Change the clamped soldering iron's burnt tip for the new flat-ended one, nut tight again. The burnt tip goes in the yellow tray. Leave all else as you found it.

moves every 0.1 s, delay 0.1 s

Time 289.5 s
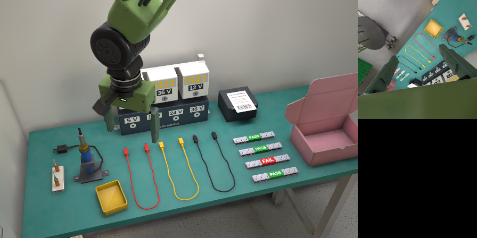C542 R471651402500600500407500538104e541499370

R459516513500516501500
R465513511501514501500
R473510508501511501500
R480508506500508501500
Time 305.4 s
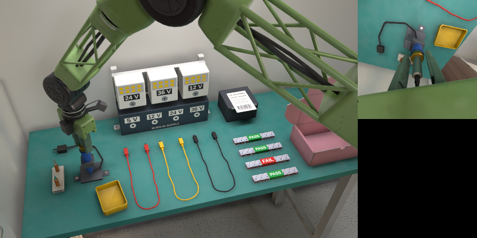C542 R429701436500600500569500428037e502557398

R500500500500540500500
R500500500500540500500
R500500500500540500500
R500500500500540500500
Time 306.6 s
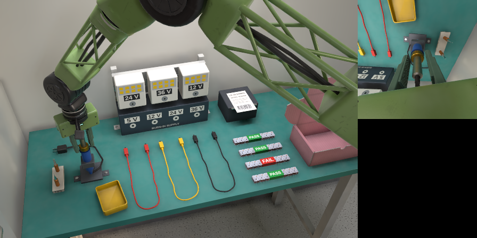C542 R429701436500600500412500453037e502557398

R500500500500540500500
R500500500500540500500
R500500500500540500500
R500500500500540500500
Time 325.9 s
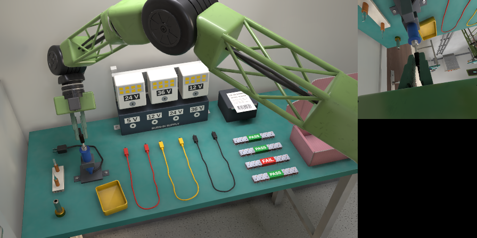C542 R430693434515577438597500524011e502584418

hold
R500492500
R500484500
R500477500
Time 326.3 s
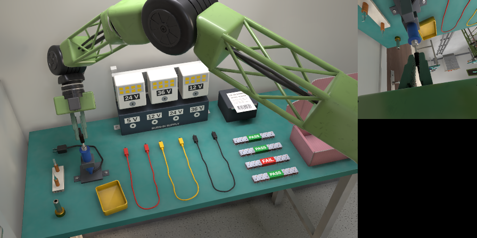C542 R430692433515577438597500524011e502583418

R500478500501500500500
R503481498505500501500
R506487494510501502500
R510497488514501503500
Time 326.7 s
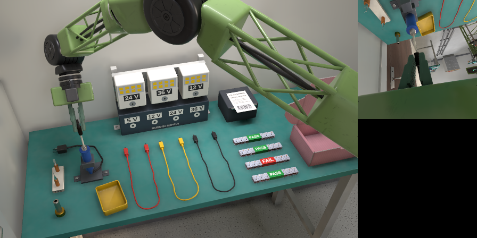C542 R430683433515579441597500524011e504575416

R513507484517501504500
R515512485518501504500
R515513486519501504500
R513515486519501504500
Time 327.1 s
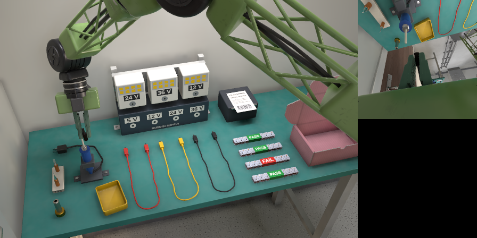C542 R436685427509591461598500522011e507555405

R512516487518501504500
R512518489518501503500
R511520491519502503500
R509520491518501503500
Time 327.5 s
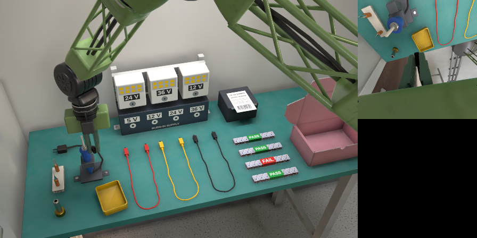C542 R442693422503599487598500520011e508544394

R508519493517501503500
R507516495514501503500
R505513496511501502500
R504512497510501501500
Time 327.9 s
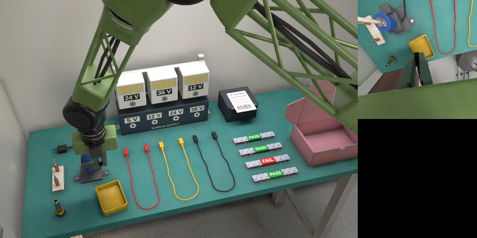C542 R445701418498599512598500518011e505542385

R504512497509501501500
R504511497509501502500
R504511499509501502500
R503512499509500501500
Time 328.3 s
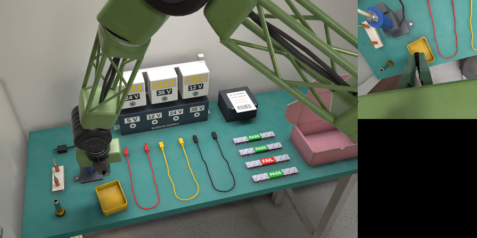C542 R447706417495596526599500517011e502544380

R502512499509500501500
R502513499510501502500
R502514500512501502500
R502516500512501502500
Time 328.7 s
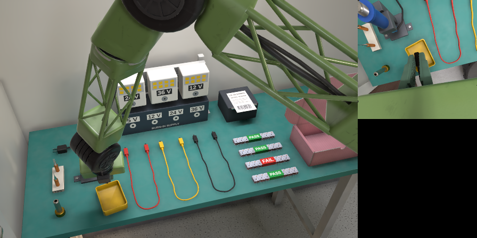C542 R448712416494592539599500516011e497548376

R501516501512501502500
R501516502513501502500
R501515502512501502500
R500511501509501501500
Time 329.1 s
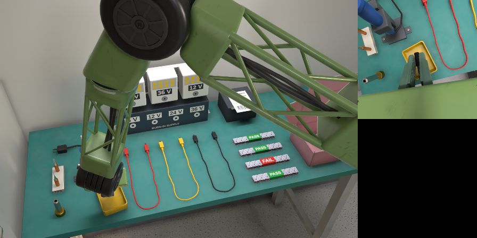C542 R449719417492583555599500515011e491557371

R500507501506500501500
R500504501503500501500
hold
R500500500501500500500
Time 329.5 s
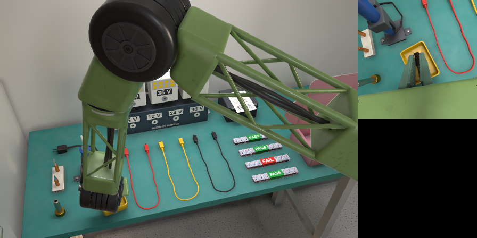C542 R449723417491577563599500515011e487563368

hold
hold
hold
R500507499
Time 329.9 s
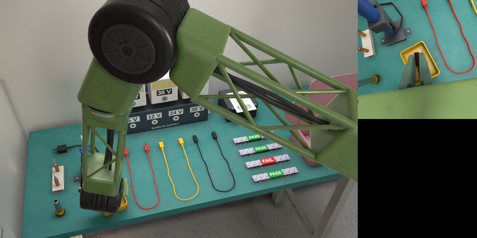C542 R449723417490576564599500515011e487564368

R499515498
R498518498
R498516499
R499513499
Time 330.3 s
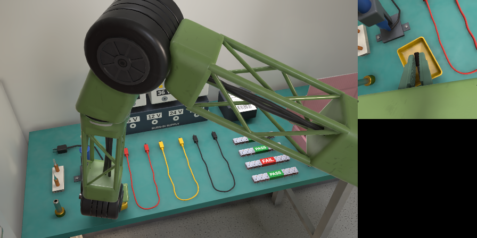C542 R449729417491576564599500514011e485568368

R499510499
R500505500
hold
R500501500
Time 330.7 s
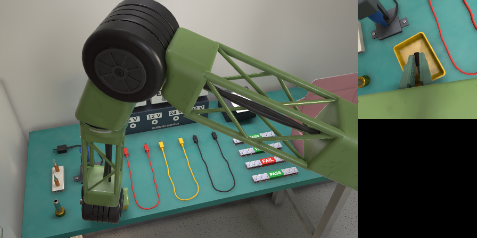C542 R448732416491576564599500515011e483572368

R500501500500500500510
R500500500500500500509
hold
hold
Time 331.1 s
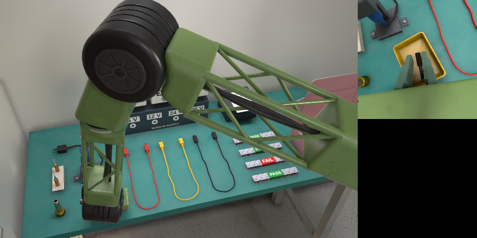C542 R448732416490576564599500515020e483572368

hold
hold
hold
R500488500
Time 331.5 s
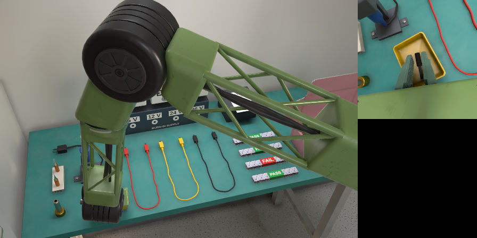C542 R448732416490576564599500515020e483572368

R500476500499501500510
R496465499494503499500
R492461498490505498500
R486465500489506499500
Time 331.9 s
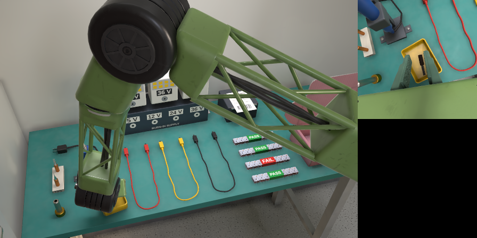C542 R447721416493580560599500511030e487563368

R481474502490506500500
R477479504490506499500
R475481505490506499500
R472487507490505500500
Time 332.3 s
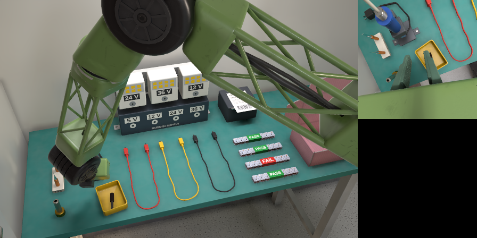C542 R438709417499588547600500502030e493553370

R470492509491505500500
R469493512490506501500
R467496515488506501500
R464500519488507501500
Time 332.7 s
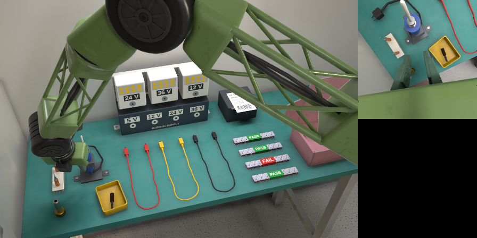C542 R425705422502594533600500493030e493555375

R462505524487508502500
R462509528486508503500
R467513528487507503500
R474516525488506503500
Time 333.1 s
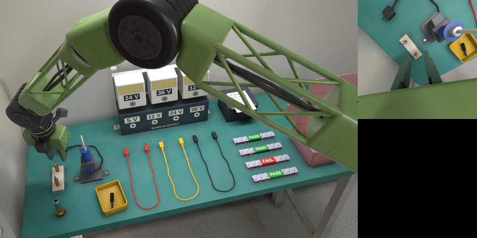C542 R408707433503599513598500482030e491570387

R483516519491505503500
R491515513494504502500
R496510505497502501500
R499505502499501501500
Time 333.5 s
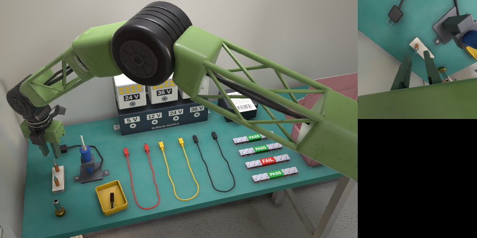C542 R402714440501600501597500475030e489587397

hold
R500501500
hold
hold
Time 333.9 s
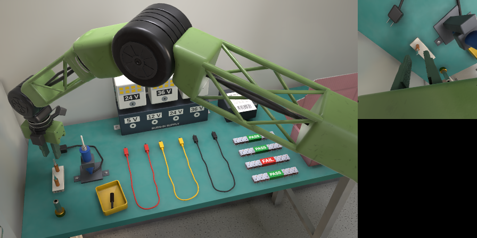C542 R401714440500600500597500475030e489588398

hold
R500510500
R500521500
R500529500
R500529499
R500525499
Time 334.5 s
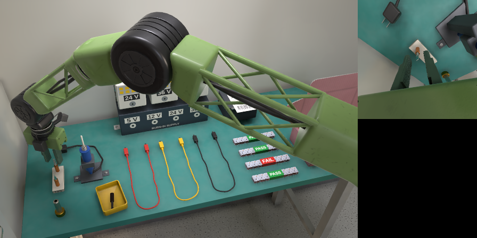C542 R401722440500600500597500475030e488594398

R499520500
R500511500
R500505500500500500470
R500501500
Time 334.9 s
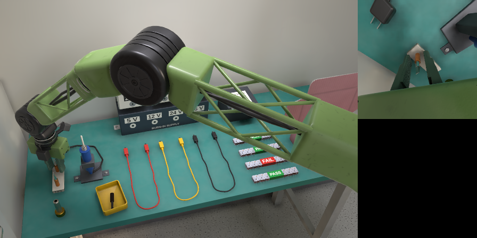C542 R401731440500600500597500475030e486600399

R500501500
hold
hold
hold
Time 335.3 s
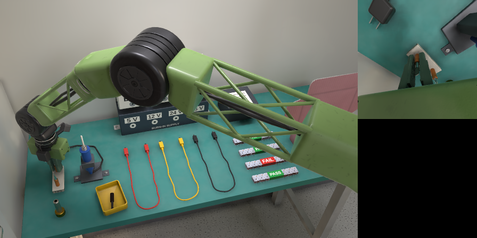C542 R401732440500600500597500475011e486601399

hold
R500490500
R500479500
R501468500
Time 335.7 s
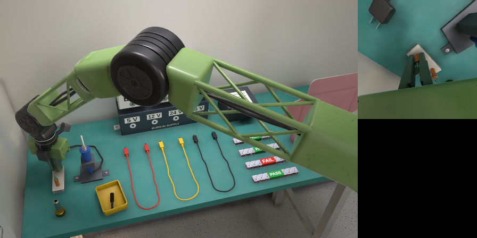C542 R401730440500600500597500475011e486600399

R502462500
R504453499
R508447499
R513446498
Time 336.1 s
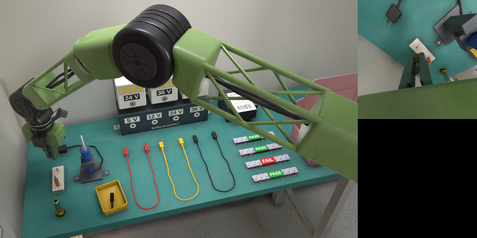C542 R402713439500600500597500475011e489586397

R519449498
R526454497
R533460495
R538472494
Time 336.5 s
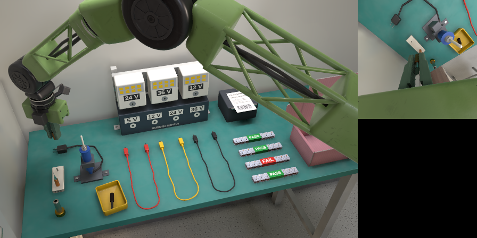C542 R411691439499600501597501475011e497564396

R538485495
R531498497
R522504498
R512506499
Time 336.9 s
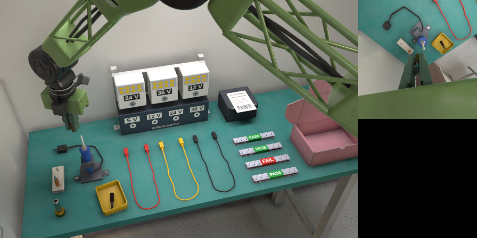C542 R426683436499600500597501475011e506547395

R504503499
R500501500
hold
hold
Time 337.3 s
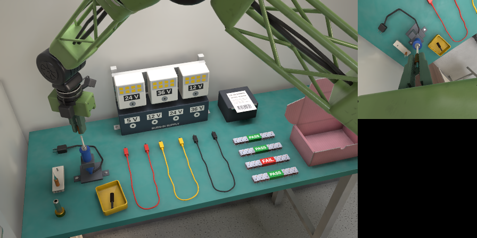C542 R429685436500600500597500475011e507546395

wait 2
R500505500
R500509500
R499510500
R500508499
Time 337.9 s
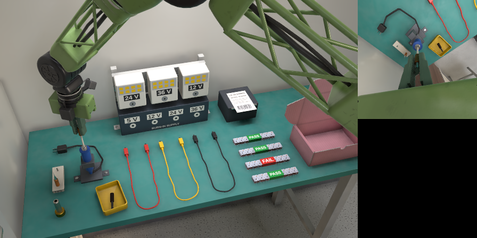C542 R429687436500600500597500475011e507548395

R500505499
R500503500
hold
hold
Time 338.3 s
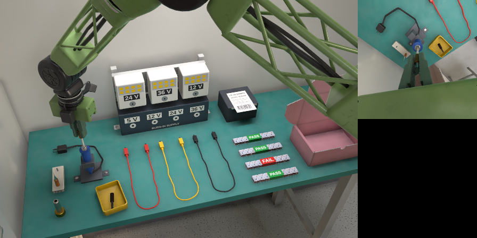C542 R429689436500600500597500475011e506549396

hold
R500507500
R500513500
R500512500
R500507500
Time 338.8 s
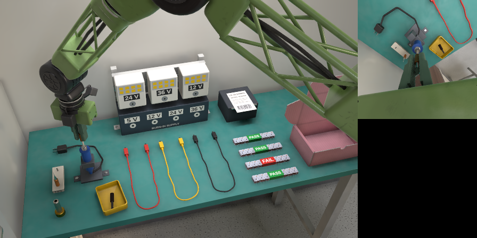C542 R429693436500600500597500475011e505551396

R500504500
R500504500
R500502500
hold
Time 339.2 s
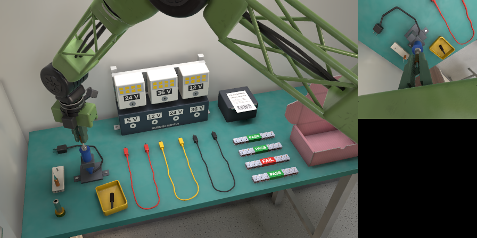C542 R429694436500600500597500475011e504552397

hold
R500502500500500500519
hold
hold
hold
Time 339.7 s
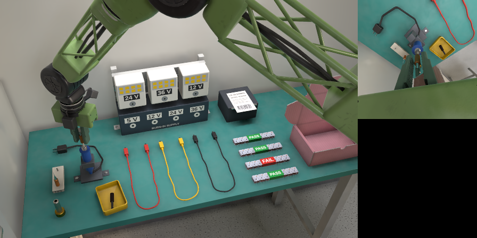C542 R429695436500600500597500475027e504553397

R500494500
R500484500
R500473500
R500467500
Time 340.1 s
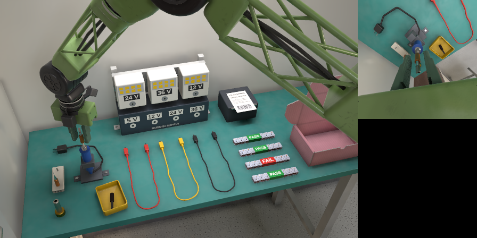C542 R429692436500600500597500475030e505551396

R499470498500500500515
R498478496
R494489488
R489501478
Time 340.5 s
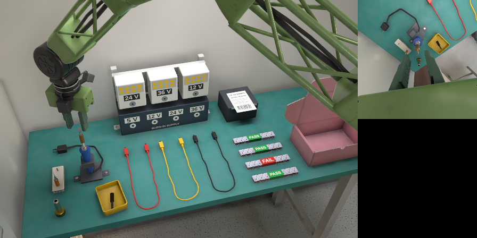C542 R429679435500600500597501475040e509543393

R484513469
R482523463
R482530462
R482534463
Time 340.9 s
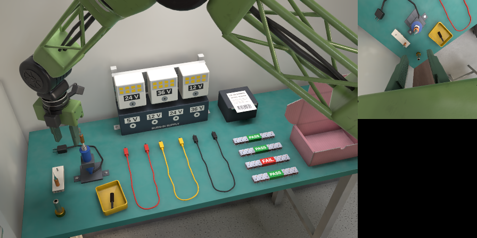C542 R423684422500600500597500475045e503546386

R483536466
R485539469
R488539475
R491537481
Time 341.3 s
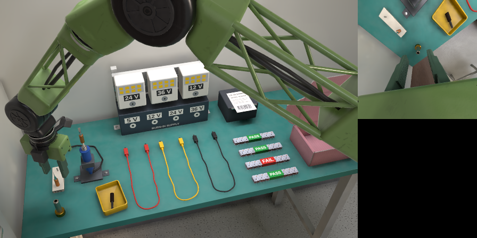C542 R415700407500600500597500475045e494557378

R494532488
R497524493
R499516497
R499508499
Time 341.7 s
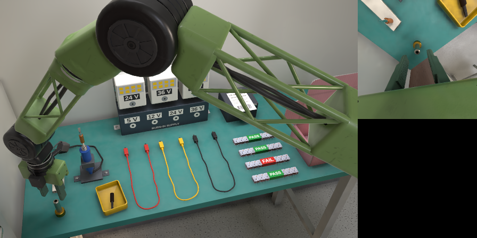C542 R412714401500600500597500475045e488567376

R500503500
hold
hold
hold
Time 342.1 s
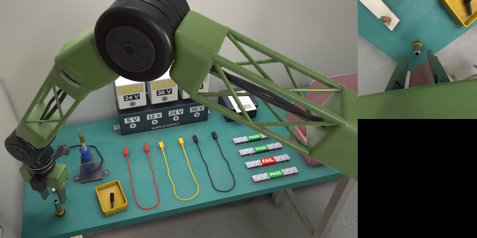C542 R412716401500600500597500475045e487568376

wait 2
R500511500500500500495
R500522500
R499530500
R499530500
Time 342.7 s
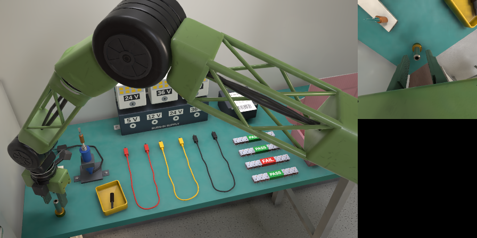C542 R412723401500600500597500475040e486572376

R500527500
R500521500
R500512500
R500504500500500500478
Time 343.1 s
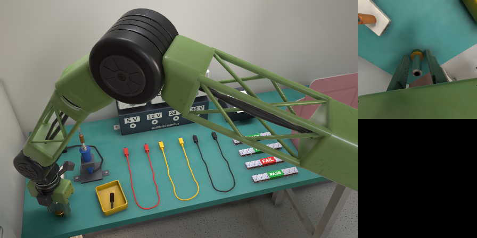C542 R412733401500600500597500475040e483581377

R500501500
R500501500
hold
hold
